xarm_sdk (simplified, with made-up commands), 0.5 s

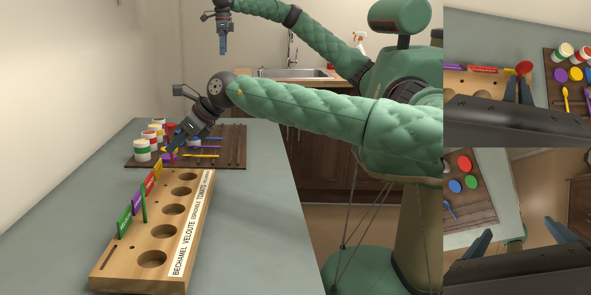R 703 -230 294, 0 0 -100, 0 -100 0, 110. L 789 493 116, 67 -12 -73, -15 -99 1, 7. Base. Camera 595 1368 429, 7 -94 -34, -100 -7 -1
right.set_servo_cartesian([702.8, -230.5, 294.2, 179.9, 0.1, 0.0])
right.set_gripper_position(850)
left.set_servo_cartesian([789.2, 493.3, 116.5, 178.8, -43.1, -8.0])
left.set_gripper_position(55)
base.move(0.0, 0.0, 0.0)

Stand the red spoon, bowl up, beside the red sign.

right.set_servo_cartesian([702.9, -230.7, 294.1, 179.9, 0.1, 0.0])
left.set_servo_cartesian([794.2, 548.0, 87.1, 179.7, -52.0, -9.4])
left.set_gripper_position(1)
